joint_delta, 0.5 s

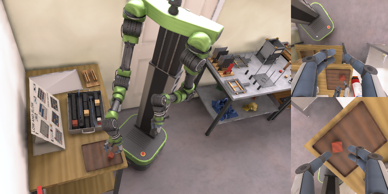R joints -26 25 68 32 -80 92, 590 68 87, 21 -6 -98, 30 -95 12, 42, tips 0 -30 145, 12 30 147, -12 29 147. L joints -14 -21 140 -36 -97 -128, 340 223 201, 0 0 -100, 64 77 0, 21, tips 0 20 146, 12 -18 146, -12 -19 147. Torso joints 753. Base. Camera 1166 472 1484, -60 -27 -76, -56 81 16

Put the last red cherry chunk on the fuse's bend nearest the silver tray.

R501534354518586435505t500497500i500503499m500503500 L500500500500500500499i500500500m500500500 B500500500
